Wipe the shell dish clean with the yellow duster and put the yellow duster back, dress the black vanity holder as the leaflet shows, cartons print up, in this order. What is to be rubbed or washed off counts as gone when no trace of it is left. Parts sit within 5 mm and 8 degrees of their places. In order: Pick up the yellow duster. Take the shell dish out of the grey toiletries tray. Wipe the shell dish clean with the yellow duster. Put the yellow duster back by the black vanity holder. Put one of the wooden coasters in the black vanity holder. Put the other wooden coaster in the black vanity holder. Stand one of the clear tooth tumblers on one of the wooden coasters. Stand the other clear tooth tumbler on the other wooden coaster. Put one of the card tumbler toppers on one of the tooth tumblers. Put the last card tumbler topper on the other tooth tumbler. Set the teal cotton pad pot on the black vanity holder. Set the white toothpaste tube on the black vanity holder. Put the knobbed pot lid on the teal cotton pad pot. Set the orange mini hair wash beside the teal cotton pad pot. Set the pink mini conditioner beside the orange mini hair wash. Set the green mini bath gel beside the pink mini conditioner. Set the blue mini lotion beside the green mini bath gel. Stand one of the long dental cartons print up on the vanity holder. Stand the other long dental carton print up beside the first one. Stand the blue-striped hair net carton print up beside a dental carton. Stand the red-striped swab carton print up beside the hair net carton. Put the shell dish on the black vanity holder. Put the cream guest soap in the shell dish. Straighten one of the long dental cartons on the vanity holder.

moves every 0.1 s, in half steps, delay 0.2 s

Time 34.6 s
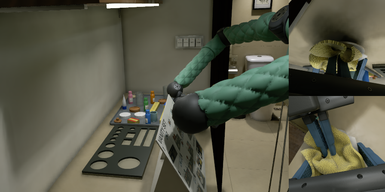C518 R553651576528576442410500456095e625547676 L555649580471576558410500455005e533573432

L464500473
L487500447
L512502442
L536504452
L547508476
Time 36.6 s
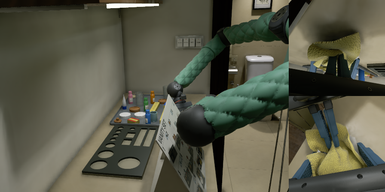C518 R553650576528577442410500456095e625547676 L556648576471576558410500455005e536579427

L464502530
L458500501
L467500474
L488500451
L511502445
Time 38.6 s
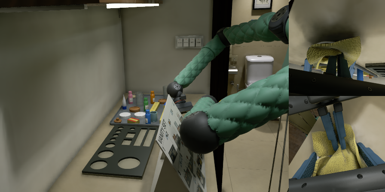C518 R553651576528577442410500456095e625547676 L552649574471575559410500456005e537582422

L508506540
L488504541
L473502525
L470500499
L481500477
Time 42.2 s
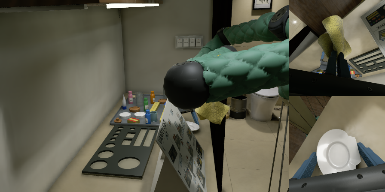C518 R553651576528577442410500456095e625547676 L572601538486594530410500456005e526544408

hold
hold
hold
hold
hold
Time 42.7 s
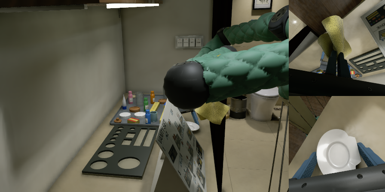C518 R553651576528577442410500456095e625547676 L572601538486594530410500456005e526544408

hold
hold
hold
hold
hold
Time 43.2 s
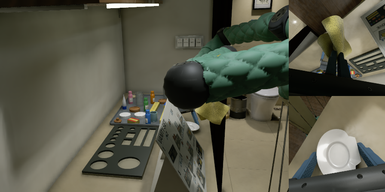C518 R553651576528577442410500456095e625547676 L572601538486594530410500456005e526544408

hold
hold
hold
hold
hold
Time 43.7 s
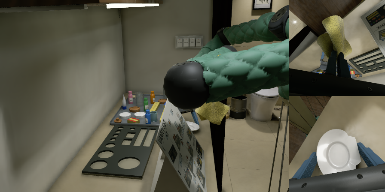C518 R553651576528577442410500456095e625547676 L572601538486594530410500456005e526544408

hold
hold
hold
R501498497502500499513 L497486499498500501500
R501496497 L485476499498502501500
R501488497 L453480500496506501500
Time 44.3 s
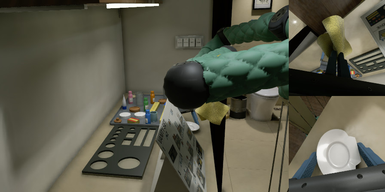C518 R553651576528577442410500456095e625547676 L572601538486594530410500456005e526544408

R502476499501500502500 L422488502493508505500
R501464502503500503500 L404494502491510505500
R498454505506500504500 L398498502489512506500e497466493
R494450513513500506500 L396498503490510508500
R491454522521500509500 L394496503492510507500
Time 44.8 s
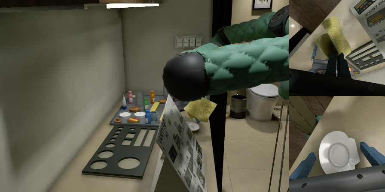C518 R553646577528578443410500456108e627545677 L555598539485595526408496461005e525538405

R489456528526500512500 L394496501492512507500
R486454531528500513500 L391496500490512508500e496476508
R487456528526500514500 L394498497490512508500e497480514
R488462526523500511500 L395498493491512510500e497486516
R486476525515496507500 L393496489491512510500e498490511
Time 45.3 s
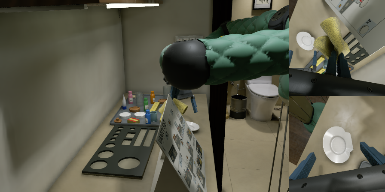C518 R550634583520589460410500456108e631537679 L525598539482597519405488472005e525530404

R478490526508492504497 L396496484493512509500e498488511
R460496541506484504500 L396498479493514509500
R444496555508478504500 L395496477491514510500
R433494566510474505497 L396496473491512510500
R427494574511472507494 L396496468493512511500e499496509
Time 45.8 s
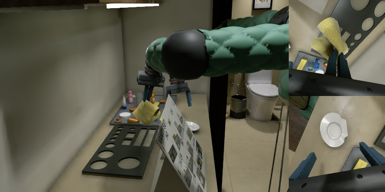C518 R542629592515595473413500450105e630536679 L495599536477596513403479485005e525525404

R427492574509472507500 L401496463493512511500e499496509
R426490575510472509497 L401494458493514511500e498498511
R427492572510474509500 L405496457493514511500
R425494573510472509500 L403494457493514511500
R422492576508472510500e453520483 L400496456493514511500
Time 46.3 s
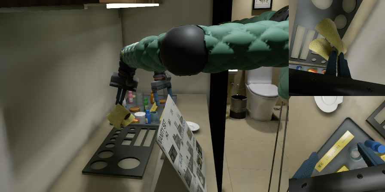C518 R522628613515598485429500430096e623540677 L466599527470595509405470499005e525523404

R423494574508472510495e451518482 L402502456493512511500
R424494576509472512500 L409514457495512510500
R423494574507472512497 L417532461495512510500
R425496573507472512500 L434554467497510510500e497542533
R427506568507474512500 L455570476496508508500
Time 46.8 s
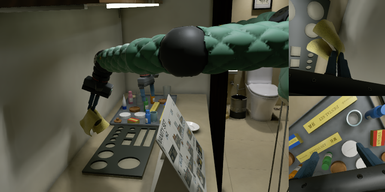C518 R500627633509599495450500413091e614543674 L439600516463593508408463513005e525524404

R442528556505478509500 L478578487
R456550542505484507500 L493578494
R475560524502490506500 L504564499501500504500
R491564510 L508548499502500506500
R501550502 L507540497500502506500e501534525
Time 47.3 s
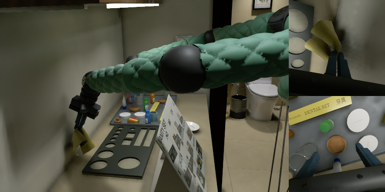C518 R482634650502600500470501405088e605549669 L427619510460591508411459519005e525535408

R503534497e475526484 L507538495501502508500e501532525
R501514497 L509538496e504534522
L511538496502500506500e502536523
L518538496
L519532495501500504500
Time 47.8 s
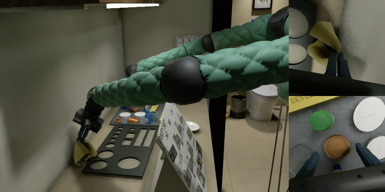C518 R480646652501600500472500404088e602553667 L428632510455589509413454519005e526542408

L521528494501500504500
L521530494500500504500
L517524494
L516516496501500502525
L509506496
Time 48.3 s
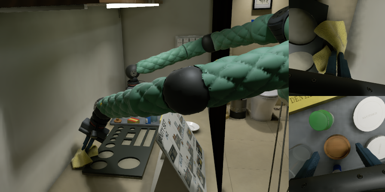C518 R480646652501600500472500404088e602553667 L433643509452587509415451518005e527548405

hold
hold
hold
hold
hold
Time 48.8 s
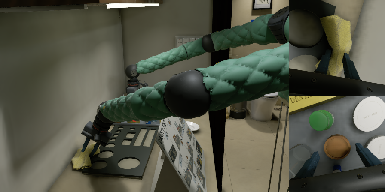C518 R480646652501600500472500404088e602554667 L434645509452587510415451518030e527549405

L506488498499500498500
L507474497499500496500
L511456496500500494500e496482512
L515444494498500490500e495476510
L519436495498500488500e492472514
L520434497497500486500
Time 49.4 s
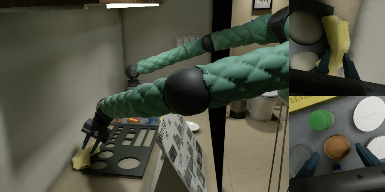C518 R480646652501600500472500404088e602553667 L435640509454588509414453518030e527545404

L518430497498500488500
L518434496498500488500
L517426494
L516422492499500496500e496466506
L529416485499500496500e498460494
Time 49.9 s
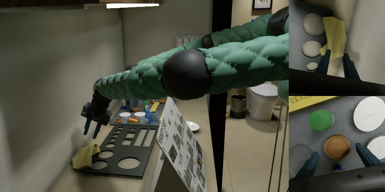C518 R480646652501600500472500404088e602553667 L439622508464593507409464519030e526535401

Re481510488 L548424480500500494500e503466480
L563434470500500494500e505470468
L576442463499500492500
L585456459496500491500
R502496499 L588456461498500488500
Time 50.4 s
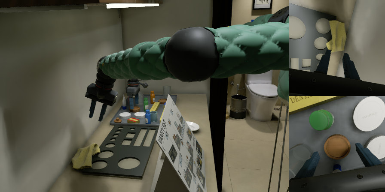C518 R480646652501600500472500404088e602553667 L449602504468595506407468519030e528522391

L588458461498500488500e514478458
L587456459498500490500e515476460
L588456461498500490500e516482462
L591460457498500488500e518484461
L587456459496500489500
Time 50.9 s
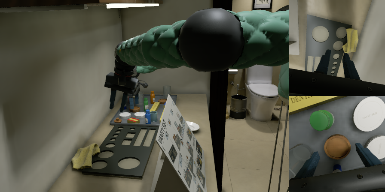C518 R480646652501600500472500404088e602553667 L472590494477597505405476520030e533513375

L590456460496500489500
L588458461498500488500
L587458459498500490500e522482462
L589456458498500490500e522478468
L589456458498500488500e522482468
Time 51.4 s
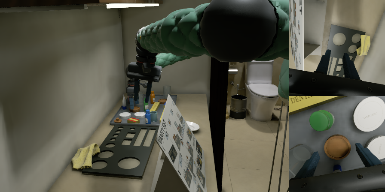C518 R480646652501600500472500404088e602553667 L496579483486599502403486521030e540507361

L590456460498500488500e522486468
L588456461498500488500e522486468
L582460463498498490500e522486473
L574464464498498490500
L557472474497500493500
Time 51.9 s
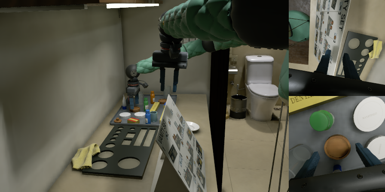C518 R481646652501600500472500404088e602553667 L520567473495600501402495521030e549500349

L535482485
L518492491
L507498495501500497500
hold
hold
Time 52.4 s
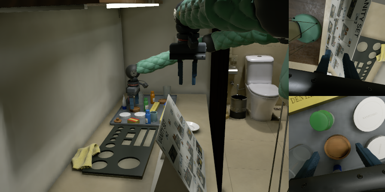C518 R480646652501600500472500404088e601554667 L532561467499600499402500521030e553497343

hold
hold
R504494499
hold
hold
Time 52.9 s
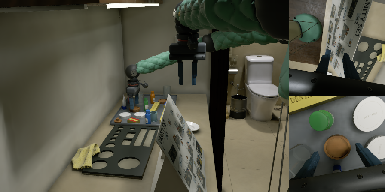C518 R480646652501600500472500404088e602553667 L533561467501600500402501521030e554498343

R501494497
hold
hold
R503506497501498502493
R501516497
R501518497501500502492
